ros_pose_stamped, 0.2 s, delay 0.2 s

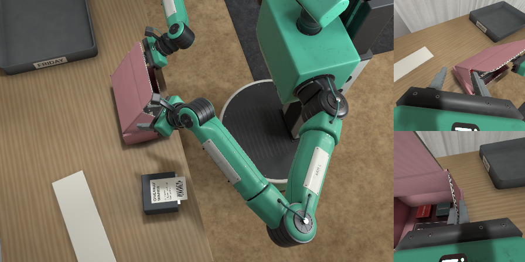R 611 -123 124, 86 2 -51, 3 -100 2, 2. L 605 149 257, 61 -44 -66, -64 -77 -9, 58. Base. Camera 589 653 1310, -10 -37 -92, -97 26 0
right_pose: {position: {x: 0.6106, y: -0.1227, z: 0.1235}, orientation: {x: 0.870, y: 0.019, z: 0.493, w: 0.001}}
right_gripper: {position: 0.0022}
left_pose: {position: {x: 0.6053, y: 0.1485, z: 0.2567}, orientation: {x: 0.850, y: -0.326, z: 0.400, w: 0.103}}
left_gripper: {position: 0.0580}
base: {forward: 0.0000, left: 0.0000, turn_left: 0.000}

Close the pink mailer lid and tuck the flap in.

right_pose: {position: {x: 0.6110, y: -0.1229, z: 0.1228}, orientation: {x: 0.870, y: 0.018, z: 0.492, w: 0.000}}
right_gripper: {position: 0.0000}
left_pose: {position: {x: 0.6619, y: 0.1054, z: 0.3073}, orientation: {x: 0.814, y: -0.440, z: 0.354, w: 0.136}}
left_gripper: {position: 0.0740}
base: {forward: -0.0002, left: 0.0000, turn_left: 0.000}
